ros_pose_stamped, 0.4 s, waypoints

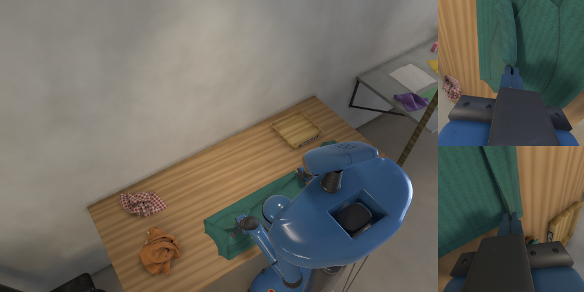R 443 -275 842, 57 0 -82, 82 0 57, 5. L 346 232 871, 51 0 -86, -86 0 -51, 3. Base. Camera -469 795 2741, 56 -32 -77, -53 -85 -3
right_pose: {position: {x: 0.4426, y: -0.2750, z: 0.8418}, orientation: {x: 0.674, y: 0.675, z: 0.214, w: 0.212}}
right_gripper: {position: 0.0055}
left_pose: {position: {x: 0.3461, y: 0.2323, z: 0.8713}, orientation: {x: -0.680, y: 0.683, z: -0.188, w: 0.189}}
left_gripper: {position: 0.0032}
base: {forward: 0.0000, left: 0.0000, turn_left: 0.000}

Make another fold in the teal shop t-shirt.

right_pose: {position: {x: 0.4370, y: -0.2746, z: 0.8313}, orientation: {x: 0.671, y: 0.672, z: 0.222, w: 0.222}}
right_gripper: {position: 0.0071}
left_pose: {position: {x: 0.3271, y: 0.2326, z: 0.8452}, orientation: {x: -0.678, y: 0.679, z: -0.201, w: 0.197}}
left_gripper: {position: 0.0012}
base: {forward: 0.0001, left: 0.0000, turn_left: 0.000}
